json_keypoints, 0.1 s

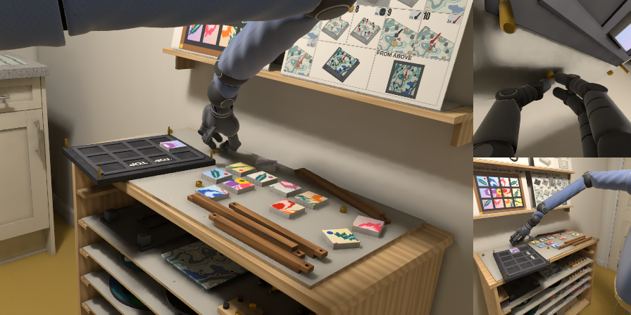R 939 -101 36, 57 38 -73, -14 92 37, 3, tips 0 -13 176, 15 13 178, -15 12 177. Base. Camera -246 -902 493, 80 50 -33, 55 -83 7
{"arm": {"points": [871.4, -146.5, 124.0, 941.1, -111.5, 32.1, 937.8, -90.0, 40.7], "thumb": [0.0, -13.2, 175.6], "index": [15.2, 13.3, 178.0], "middle": [-15.2, 12.2, 177.4]}, "base": [0.0, 0.0, 0.000]}

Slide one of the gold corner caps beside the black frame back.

{"arm": {"points": [871.0, -147.4, 123.5, 940.3, -111.3, 31.8, 937.2, -91.7, 39.7], "thumb": [0.0, -12.4, 174.9], "index": [15.2, 11.8, 177.6], "middle": [-15.2, 12.0, 177.5]}, "base": [0.1, -0.1, 0.000]}
